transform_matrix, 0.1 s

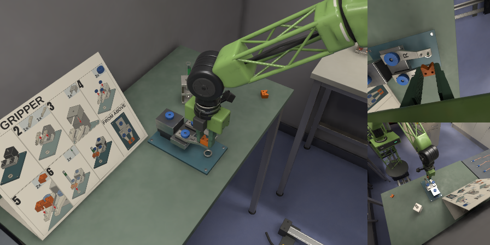R 1003 58 80, 0 0 -100, -97 23 0, 25. Base. Camera 821 670 844, 26 -63 -73, -93 -36 -1
matrix: -0.229 -0.973 0.003 1.003 -0.973 0.229 0.000 0.058 0.000 -0.003 -1.000 0.080; gripper: 0.025
base: 0.000 0.000 0.000

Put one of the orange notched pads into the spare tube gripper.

matrix: -0.229 -0.973 -0.005 1.003 -0.973 0.229 -0.004 0.058 0.005 0.004 -1.000 0.079; gripper: 0.036
